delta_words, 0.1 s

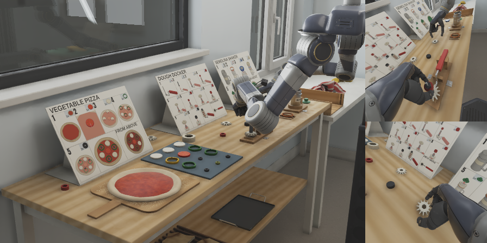R 418 655 2296, -10 94 -33, -95 0 30, 35, tips 15 12 124, 15 81 126, 7 43 74, -10 40 66, -21 39 59. L 304 615 1944, 34 94 5, 18 -2 -98, 13, tips 16 -25 124, 15 -64 125, 7 -44 66, -10 -42 59, -21 -41 54. Base. Camera 713, 0 31 95, 100 0 0

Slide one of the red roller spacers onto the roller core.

R right 0 open 1t500501500i500500500m500500500r500500500l500500500 L down 24 tipaway 0 close 13t501494499i501505499m500500500r500500499l500500499 B500500500
